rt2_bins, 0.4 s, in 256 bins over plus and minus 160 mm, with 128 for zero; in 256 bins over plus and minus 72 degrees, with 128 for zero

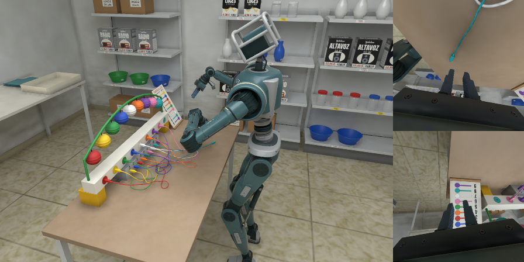R 500 -343 204, 52 21 -83, -38 93 0, 22. L 310 -35 87, -17 -55 -82, 95 -30 0, 22. Base. Camera -105 1431 890, 28 -84 -46, -95 -31 -1

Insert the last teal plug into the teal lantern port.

0 128 128 128 128 128 128 204 106 110 120 128 128 117 204 128 128 128
